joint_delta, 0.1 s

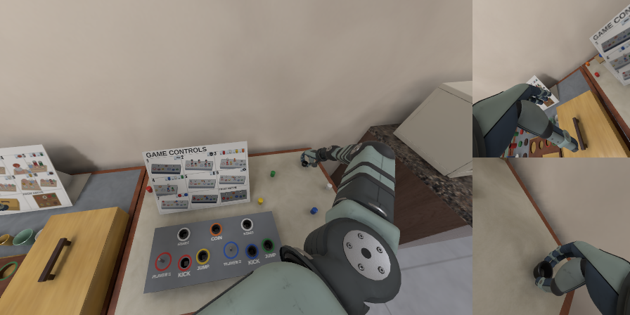R joints 94 70 8 53 -22 -18 -51, 414 -657 824, 0 0 -100, 99 -17 0, 29, tips 13 18 104, 20 59 105, 6 60 105, -8 34 52. L joints 161 67 55 119 81 -9 -41, 437 330 1196, 1 1 -100, -100 -1 -1, 81, tips 13 10 103, 18 -89 104, 3 -89 105, -11 -90 102. Torso joints 789. Base. Head -30 49. Camera 121 -40 1519, 57 -32 -76, -49 -87 0

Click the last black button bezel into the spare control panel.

R498500501498500499501485t501513498i499494499m499492498r500500498 B500500500
